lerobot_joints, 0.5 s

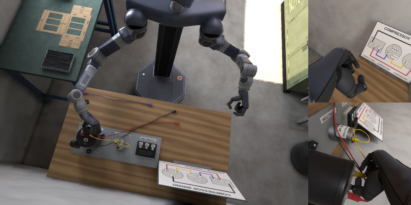R joints 56 63 -54 55 107 -55 -133, 695 -397 157, 88 -8 -46, 13 99 7, 10, tips 17 30 106, 18 65 108, 6 44 74, -10 40 65, -21 39 59. L joints 84 60 -53 112 64 -73 68, 502 361 264, 51 -57 -64, -75 -67 1, 9, tips 17 -29 107, 18 -64 107, 7 -43 74, -10 -40 66, -21 -39 59. Torso joints 540. Base. Camera 869 -80 1360, -32 2 -95, -9 99 5
{"right_j1.pos": 56.2, "right_j2.pos": 63.3, "right_j3.pos": -54.4, "right_j4.pos": 54.5, "right_j5.pos": 106.5, "right_j6.pos": -55.0, "right_j7.pos": -132.8, "right_grip.pos": 10, "right_thumb_x.pos": 17.2, "right_thumb_y.pos": 29.7, "right_thumb_z.pos": 106.1, "right_index_x.pos": 17.7, "right_index_y.pos": 64.5, "right_index_z.pos": 108.0, "right_middle_x.pos": 6.3, "right_middle_y.pos": 44.0, "right_middle_z.pos": 73.6, "right_ring_x.pos": -9.9, "right_ring_y.pos": 40.2, "right_ring_z.pos": 64.8, "right_little_x.pos": -20.9, "right_little_y.pos": 38.5, "right_little_z.pos": 58.6, "left_j1.pos": 84.1, "left_j2.pos": 60.3, "left_j3.pos": -53.1, "left_j4.pos": 111.7, "left_j5.pos": 64.0, "left_j6.pos": -73.1, "left_j7.pos": 67.8, "left_grip.pos": 10, "left_thumb_x.pos": 17.2, "left_thumb_y.pos": -29.5, "left_thumb_z.pos": 106.5, "left_index_x.pos": 17.6, "left_index_y.pos": -64.3, "left_index_z.pos": 107.5, "left_middle_x.pos": 6.5, "left_middle_y.pos": -43.1, "left_middle_z.pos": 73.9, "left_ring_x.pos": -9.8, "left_ring_y.pos": -39.9, "left_ring_z.pos": 66.0, "left_little_x.pos": -21.4, "left_little_y.pos": -39.4, "left_little_z.pos": 59.4, "t1.pos": 540.3, "forward.pos": 0.0, "left.pos": 0.0, "turn_left.pos": 0.0}

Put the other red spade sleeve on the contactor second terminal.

{"right_j1.pos": 65.5, "right_j2.pos": 59.1, "right_j3.pos": -60.3, "right_j4.pos": 70.6, "right_j5.pos": 102.2, "right_j6.pos": -53.3, "right_j7.pos": -122.5, "right_grip.pos": 10, "right_thumb_x.pos": 16.9, "right_thumb_y.pos": 30.3, "right_thumb_z.pos": 106.2, "right_index_x.pos": 17.6, "right_index_y.pos": 63.9, "right_index_z.pos": 108.3, "right_middle_x.pos": 6.3, "right_middle_y.pos": 44.1, "right_middle_z.pos": 73.9, "right_ring_x.pos": -9.9, "right_ring_y.pos": 40.2, "right_ring_z.pos": 65.5, "right_little_x.pos": -20.5, "right_little_y.pos": 38.6, "right_little_z.pos": 58.8, "left_j1.pos": 84.1, "left_j2.pos": 60.2, "left_j3.pos": -53.2, "left_j4.pos": 111.7, "left_j5.pos": 63.9, "left_j6.pos": -73.0, "left_j7.pos": 67.7, "left_grip.pos": 10, "left_thumb_x.pos": 17.3, "left_thumb_y.pos": -29.4, "left_thumb_z.pos": 106.5, "left_index_x.pos": 17.5, "left_index_y.pos": -64.2, "left_index_z.pos": 107.3, "left_middle_x.pos": 6.5, "left_middle_y.pos": -43.2, "left_middle_z.pos": 74.0, "left_ring_x.pos": -9.9, "left_ring_y.pos": -39.8, "left_ring_z.pos": 66.0, "left_little_x.pos": -20.8, "left_little_y.pos": -39.5, "left_little_z.pos": 59.6, "t1.pos": 540.9, "forward.pos": 0.0, "left.pos": -0.1, "turn_left.pos": 0.0}
